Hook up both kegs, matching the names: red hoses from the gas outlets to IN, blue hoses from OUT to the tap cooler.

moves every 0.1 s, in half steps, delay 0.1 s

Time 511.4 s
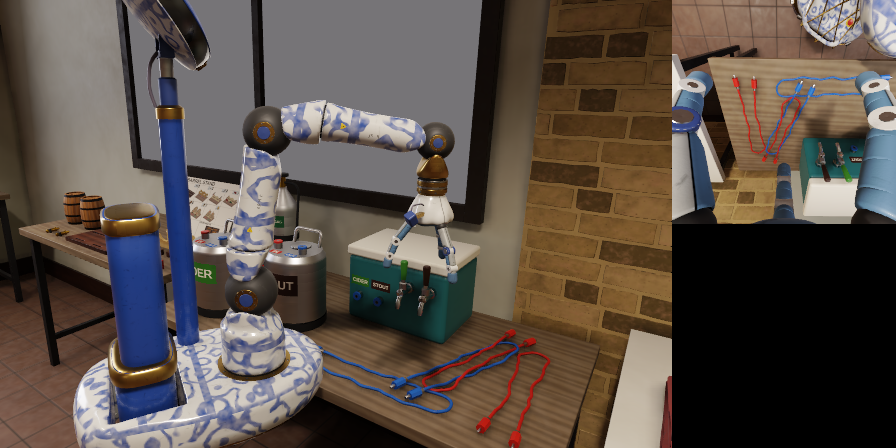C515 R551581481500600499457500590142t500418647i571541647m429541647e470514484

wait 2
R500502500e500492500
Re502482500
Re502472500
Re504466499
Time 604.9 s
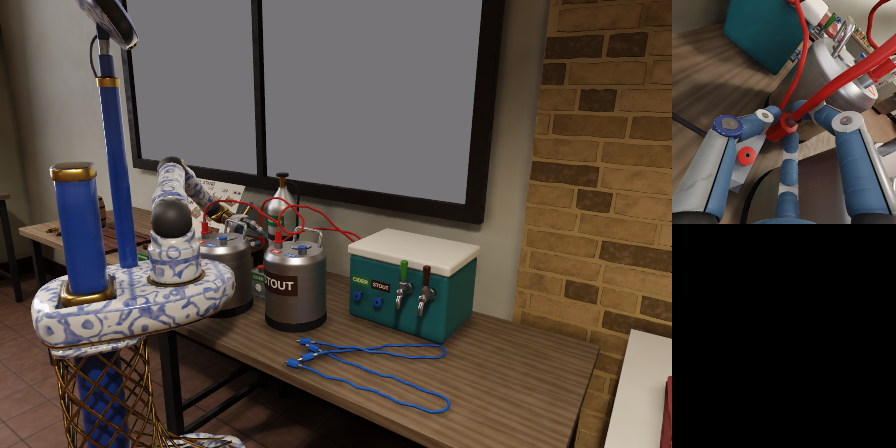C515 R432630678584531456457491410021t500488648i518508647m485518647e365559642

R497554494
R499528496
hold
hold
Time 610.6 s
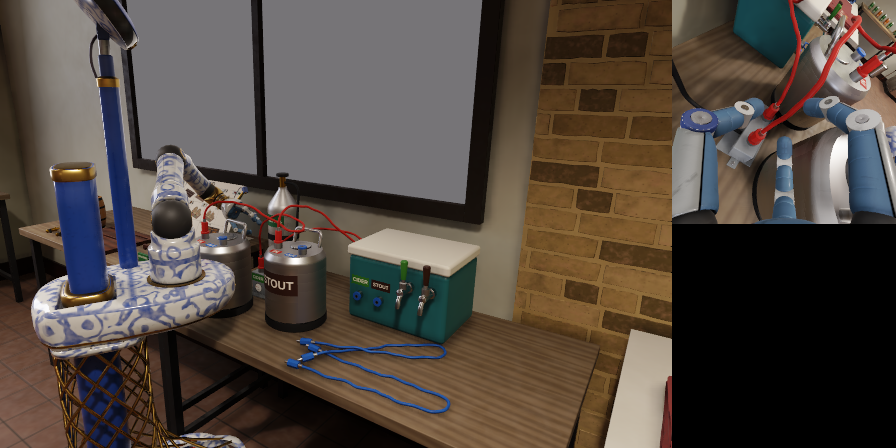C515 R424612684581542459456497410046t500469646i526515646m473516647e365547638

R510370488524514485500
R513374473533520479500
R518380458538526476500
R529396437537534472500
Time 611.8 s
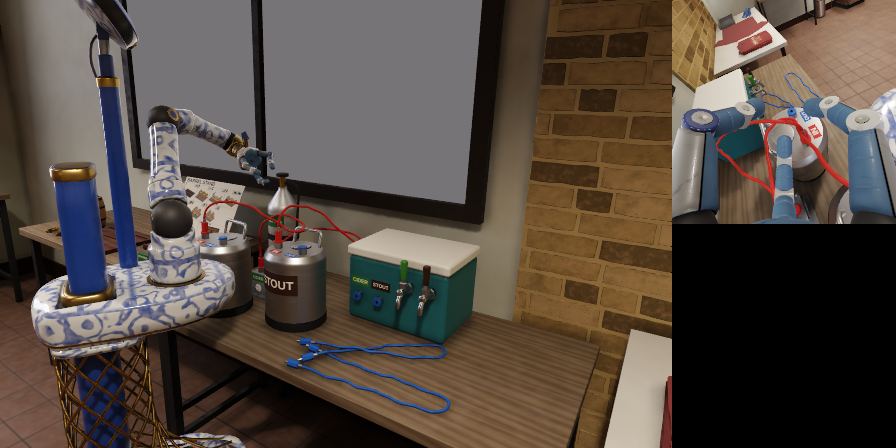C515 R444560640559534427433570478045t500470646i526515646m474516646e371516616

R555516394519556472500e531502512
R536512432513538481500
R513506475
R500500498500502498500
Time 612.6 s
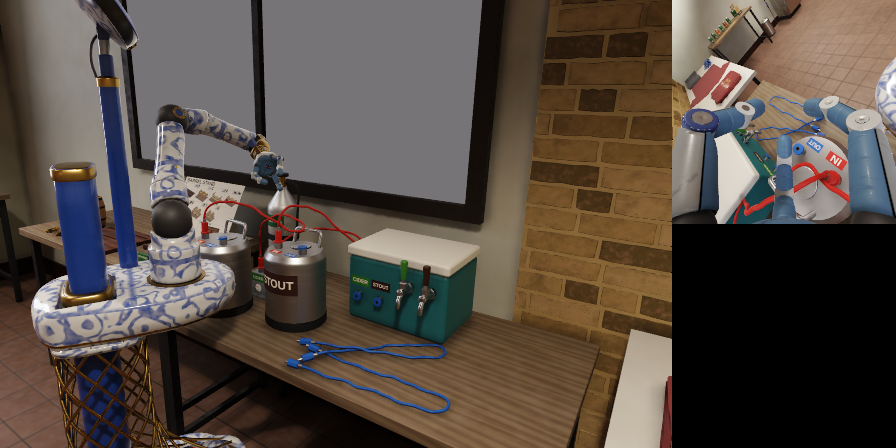C515 R454562618535536413447584513045t500470646i526515646m474516646e376516618

R560552399515560471500e559528540
R558558399514560469500e570536544
R554566402514562469500e585540539
R555574404515562471500e600544532
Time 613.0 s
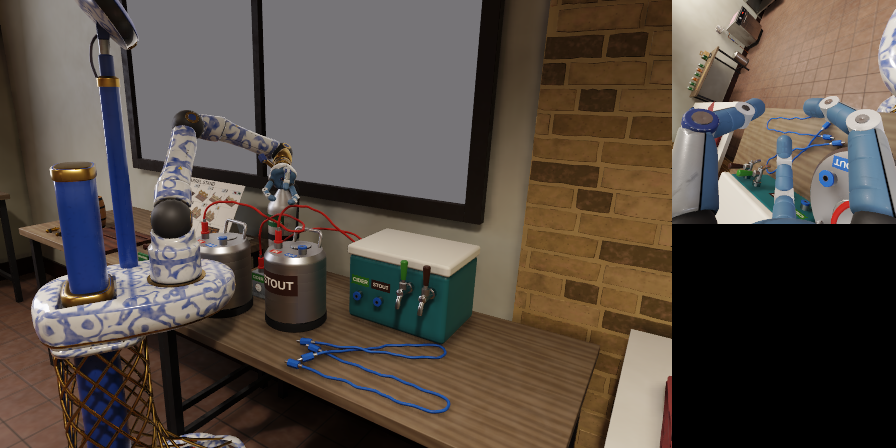C515 R464572599507540409474589537045t500470646i526515646m474516647e388521625

R554578410515560471500e608548522
R549578415512562469500
R544576422510562469500
R543576426510560469500
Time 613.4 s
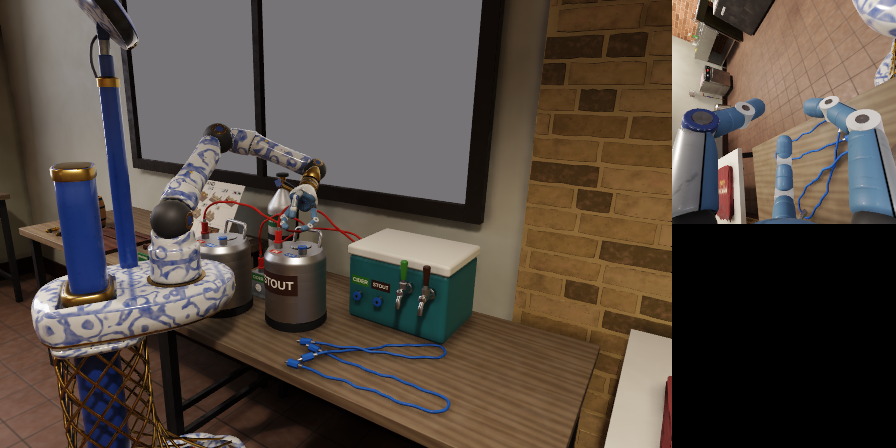C515 R473588580476550417514587548045t500470646i526516646m474516647e411532630

R536572436508560468500
R533570441508560466500e590542472
R529568448505560464500e577538469
R526564454505560462500e568532464
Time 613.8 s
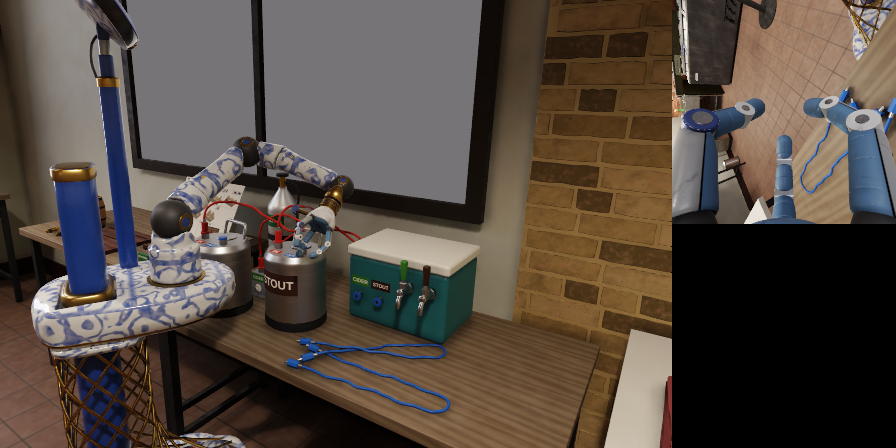C515 R481604566455561435553577536045t500470646i526516646m474516647e433542626

R521562461503560465500
R516560466503560463500
R513558473501558463500
R510554480499560464500e526514479
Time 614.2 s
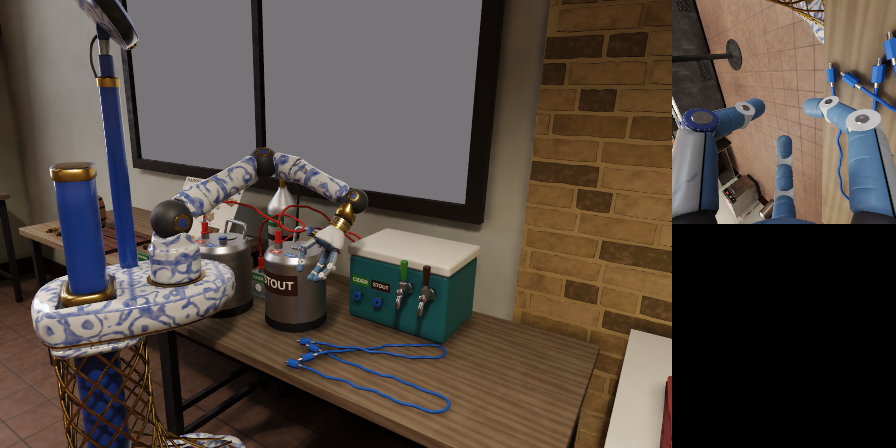C515 R485619558449575459581558506045t500470646i526516646m474516647e447548618

R507554482499560464500e520514486
R506554487497560464500
R504556489497560464500
R504560489497560464500
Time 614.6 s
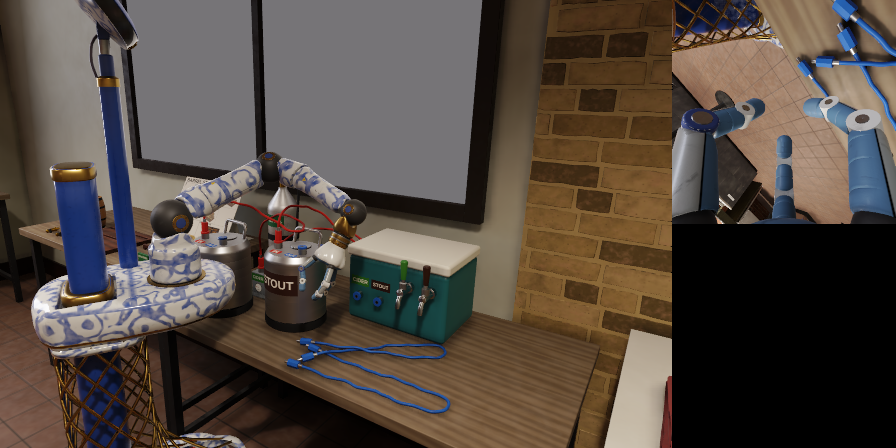C515 R487631555456587479587535467045t500470646i526516646m474516647e451551614

R504566489497560464500e506516501
R502574491497560464500e505522505
R500584492496554468500e507528505
R500590492497546472500e511532502
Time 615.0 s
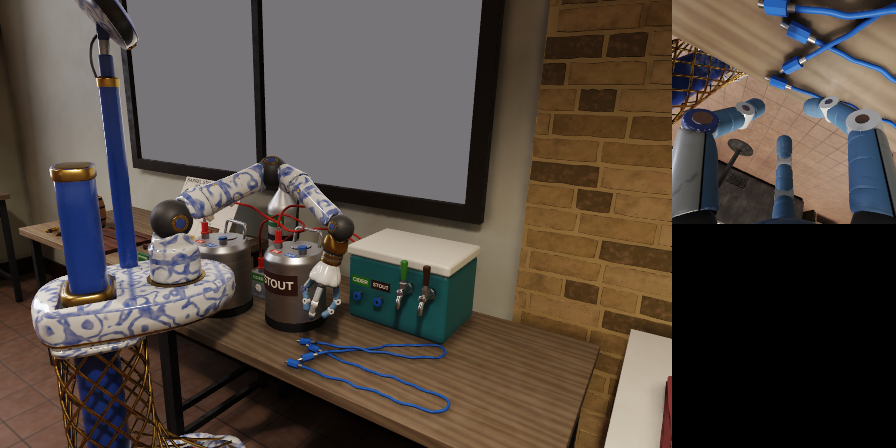C515 R488646554474596492570513430045t500470646i526516646m474516647e453555614

R499580494498530480500e511534502
R498564498500516488500
R498534498
R500512500500502498500
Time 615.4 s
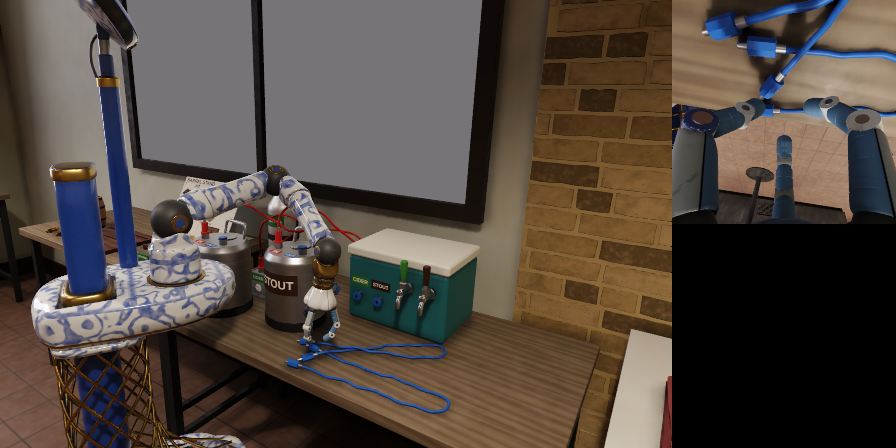C515 R488663552486599495552503414045t500470646i526516646m474516647e456562614

hold
hold
Rt500487500i492495500m508495500
Rt500485500i488493500m511493500
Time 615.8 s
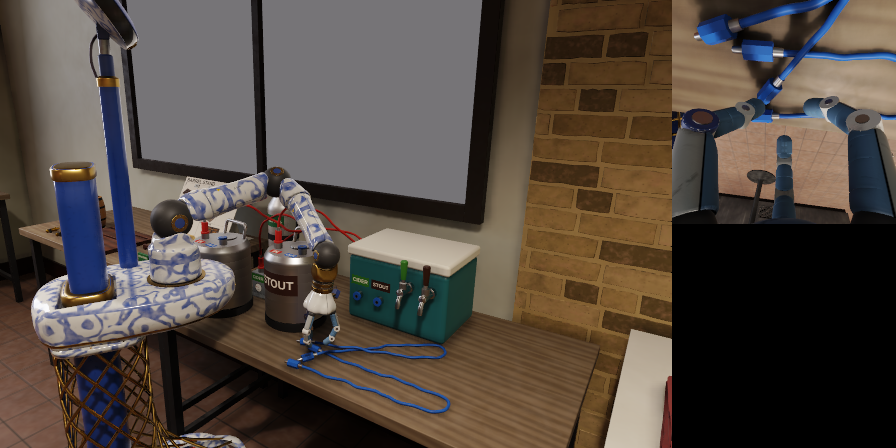C515 R488664552487599495551502414045t500470646i526516646m474516647e456562614

Rt500488500i490494500
hold
hold
hold
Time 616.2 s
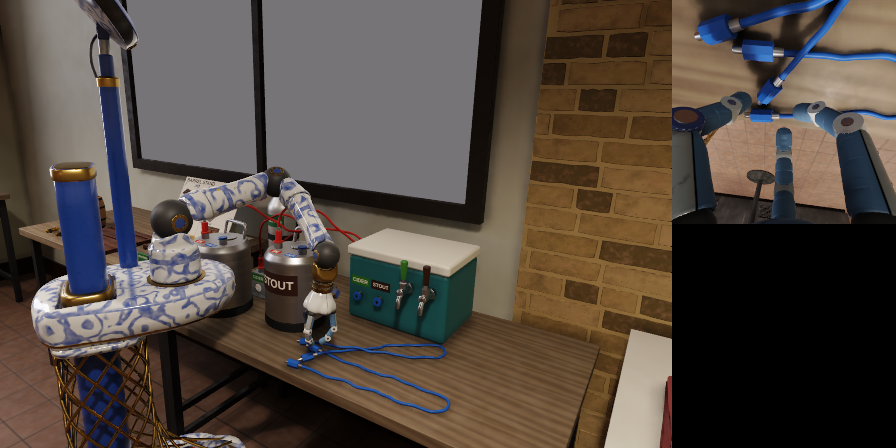C515 R488664552487599495551502414038t500456646i516509646m484509647e456562614

hold
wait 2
R493528497503500493500
R487556496506498487500
R487562496506498487500
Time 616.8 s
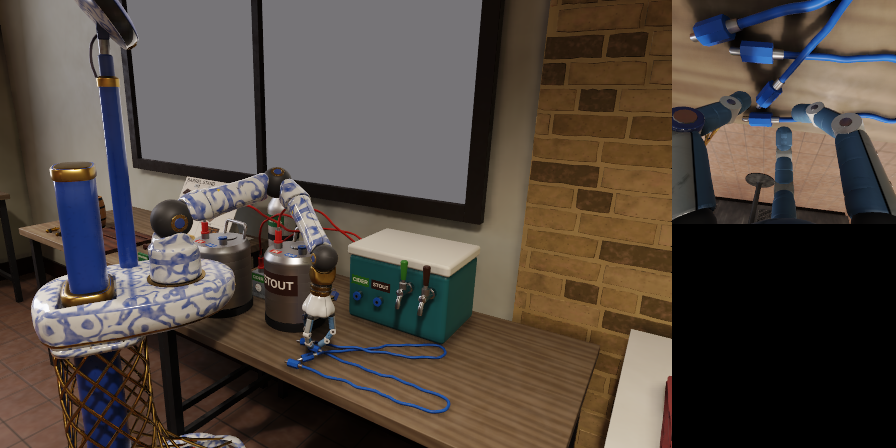C515 R488668552490599496551502414037t500455646i515509646m485509646e456563613

R494550499e509526496
R498536500
R500524502
hold
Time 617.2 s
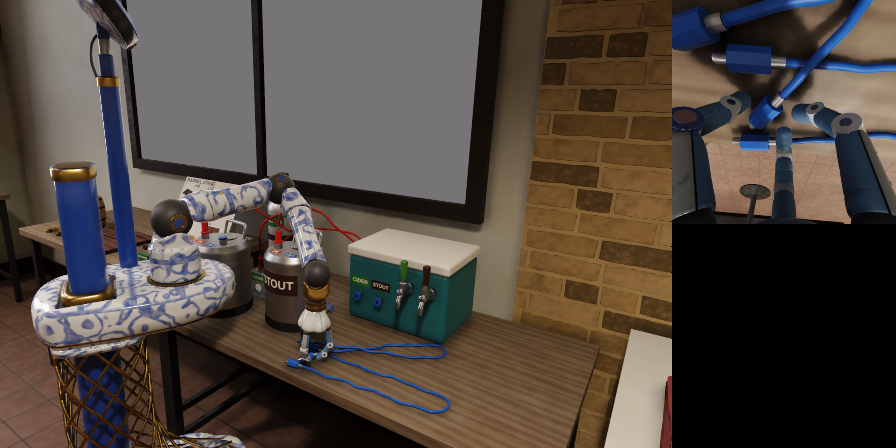C515 R487678552494600498552501415037t500455646i515509646m485509646e459567612

hold
R500500500
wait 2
R500502500
hold
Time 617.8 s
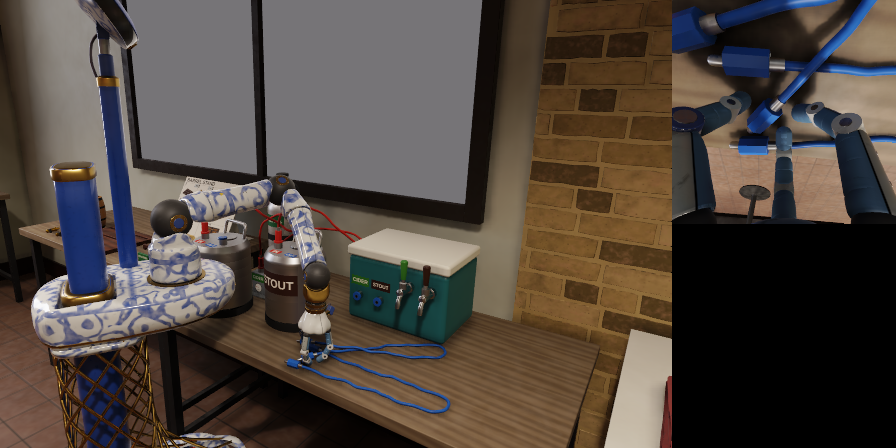C515 R487679552495600498552501415037t500455646i515509646m485509646e459568612

R500502498
hold
hold
hold
Rt500521500
